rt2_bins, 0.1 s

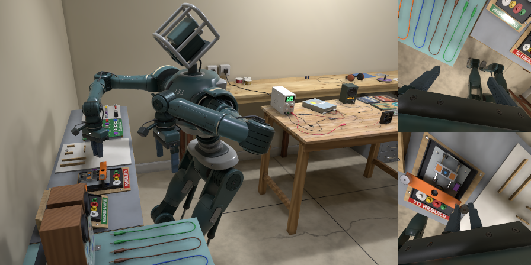R 428 -133 99, 0 0 -100, 49 -87 0, 19. L 283 289 232, 0 0 -100, 0 -100 0, 110. Base. Camera 647 1144 755, -45 -79 -41, -87 49 0

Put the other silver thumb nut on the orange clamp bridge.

0 126 132 126 128 128 139 224 128 128 128 128 128 128 0 128 128 128
